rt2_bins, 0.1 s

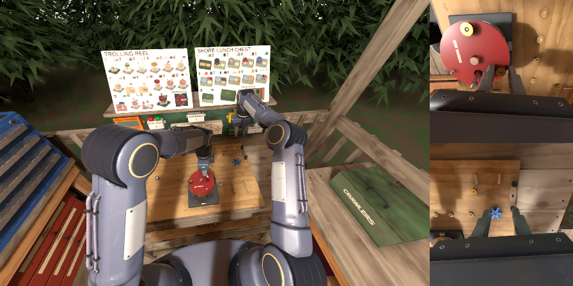R 656 -240 184, 0 0 -100, 9 -100 0, 38. L 460 -20 137, 0 0 -100, 99 -13 0, 25. Base. Camera 55 -12 722, 71 -10 -70, -14 -99 0

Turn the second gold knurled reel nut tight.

0 128 128 128 128 128 128 166 128 128 128 128 128 118 255 128 128 128
